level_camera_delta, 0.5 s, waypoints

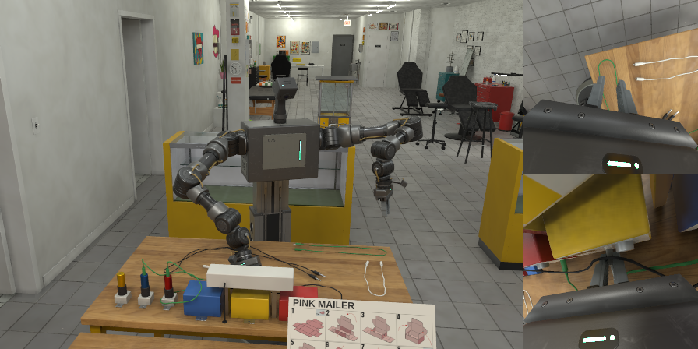R -33 905 1435, 27 84 -47, -93 35 9, 10. L 558 738 1810, 12 99 -8, -52 0 -86, 23. Base. Camera 943, 0 30 96, 100 0 0

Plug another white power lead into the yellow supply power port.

R500499498498501501490 L500501497500500500500 B500500500
